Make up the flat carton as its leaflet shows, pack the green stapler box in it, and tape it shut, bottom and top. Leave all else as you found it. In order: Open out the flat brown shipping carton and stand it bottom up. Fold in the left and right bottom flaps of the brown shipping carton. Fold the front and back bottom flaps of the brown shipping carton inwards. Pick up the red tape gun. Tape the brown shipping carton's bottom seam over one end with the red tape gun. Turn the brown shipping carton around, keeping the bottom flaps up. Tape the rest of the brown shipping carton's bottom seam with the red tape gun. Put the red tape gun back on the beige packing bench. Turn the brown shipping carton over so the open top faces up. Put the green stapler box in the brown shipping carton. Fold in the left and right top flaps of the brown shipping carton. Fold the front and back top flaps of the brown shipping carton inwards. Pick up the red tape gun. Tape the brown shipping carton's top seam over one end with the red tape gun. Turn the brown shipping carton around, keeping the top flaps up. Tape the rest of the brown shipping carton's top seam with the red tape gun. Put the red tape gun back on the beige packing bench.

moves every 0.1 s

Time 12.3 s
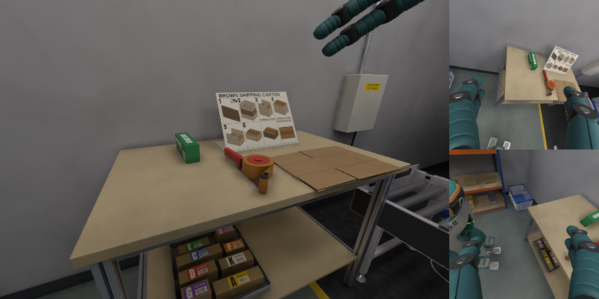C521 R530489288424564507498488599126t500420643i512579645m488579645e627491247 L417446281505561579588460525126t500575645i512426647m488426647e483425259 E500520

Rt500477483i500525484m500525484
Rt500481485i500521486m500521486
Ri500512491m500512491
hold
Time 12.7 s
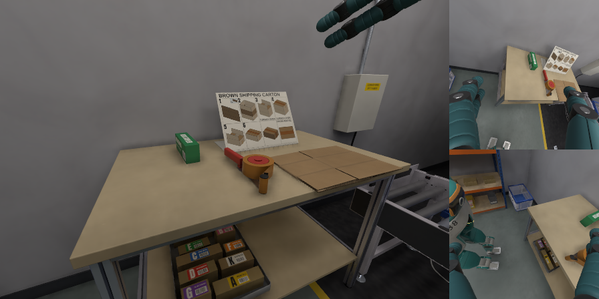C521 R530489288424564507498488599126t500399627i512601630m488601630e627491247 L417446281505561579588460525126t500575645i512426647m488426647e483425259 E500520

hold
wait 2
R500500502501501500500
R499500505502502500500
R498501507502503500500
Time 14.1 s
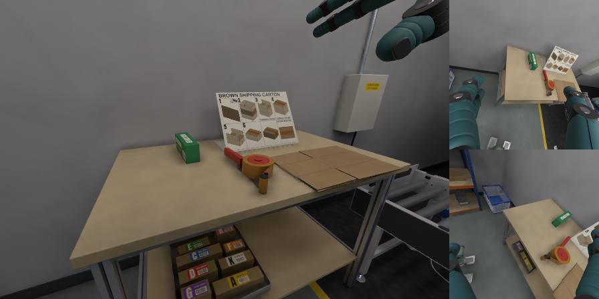C521 R527488305425557535518467593126t500398626i512602629m488602629e625491249 L417446281505561579588460525126t500575645i512426647m488426647e483425259 E500520

R495491525514508504500e498501502
R495488524515507504500e498501503
R494484523517506504500e497501503
R492483521519506504500e497501504
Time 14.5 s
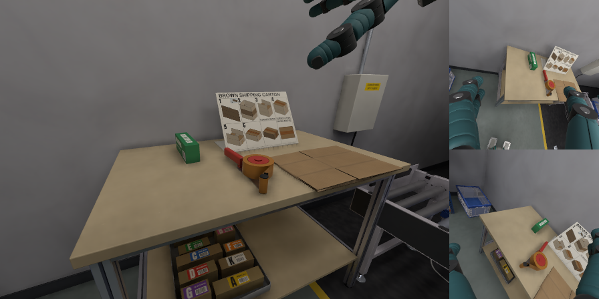C521 R525483316427542553529449581126t500398626i512602629m488602629e624491250 L417446281505561579588460525126t500575645i512426647m488426647e483425259 E500520

R491479518520505505500e497501504
R490477514521503505500e497502504
R488474509522501505500e497501504
R486474503523499504500e496502504
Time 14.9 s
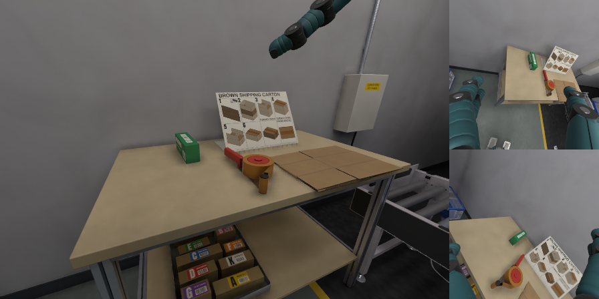C521 R520472322427518566537429560126t500398626i512602629m488602629e623491252 L417446281505561579588460525126t500575645i512426647m488426647e483425259 E500520

R484473498524497504500e496502504
R481473491524495504500e496502504
R479476484525492503500e496502505
R477479477525490501500e496502505
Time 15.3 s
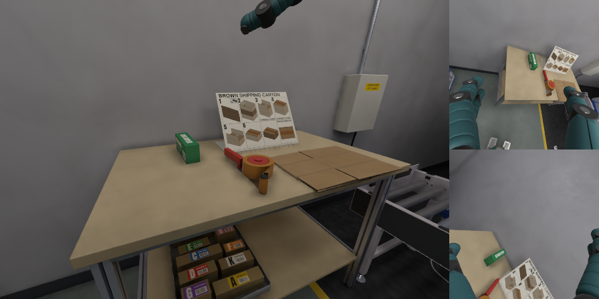C521 R512460319423491562538414534126t500398626i512602629m488602629e621492254 L417446281505561579588460525126t500575645i512426647m488426647e483425259 E500520

R476483471525488500500e496502505
R474486464525487499500e495501504
R475494459524485498500e496501504
R480495456521483497500e500496502
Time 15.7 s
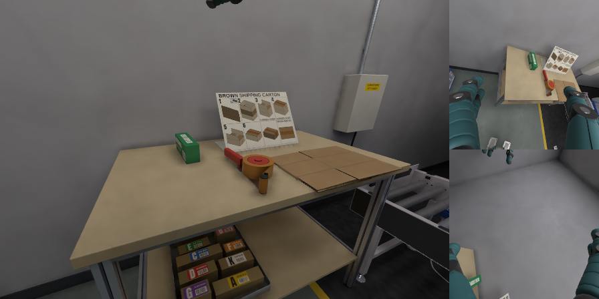C521 R501454304413472540534406508126t500398626i512602629m488602629e619492256 L417446281505561579588460525126t500575645i512426647m488426647e483425259 E500520

R485500457519482494500
R485505460523483491500
R482516465529486488500e493499508
R479526469533488486500e489503511
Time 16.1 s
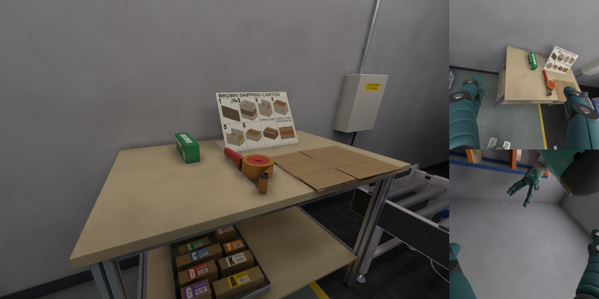C521 R494456285403475508523405481126t500398626i512602629m488602629e619490258 L417446281505561579588460525126t500575645i512426647m488426647e483425259 E500520

R479534472534489485500e487503512
R482540476534489484500e487502512
R486544481533489483500e488502512
R489547486532490482500e488501511
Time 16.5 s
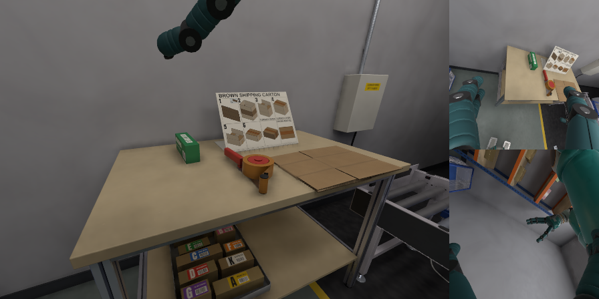C521 R486473274401499486509422439126t500398626i512602629m488602629e613492262 L417446281505561579588460525126t500575645i512426647m488426647e483425259 E500520

R491549492531491482500e488499511
R494549498530491482500e488499511
R498550504529492481500e488499510
R501547509528493481500e488498509
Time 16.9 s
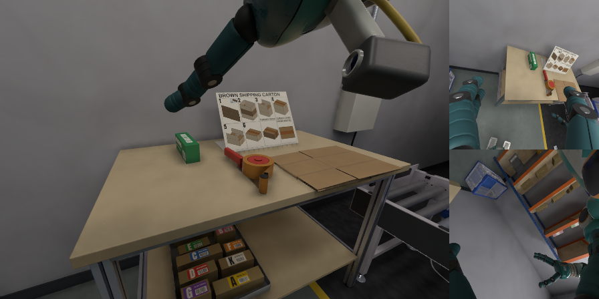C521 R483495272408533480503455411126t500398626i512602629m488602629e608493267 L417446281505561579588460525126t500575645i512426647m488426647e483425259 E500520

R503545512526494481500e488498509
R505544514525494481500e488499509
R506542514523494481500e487500510
R508540515522494481500e487499509
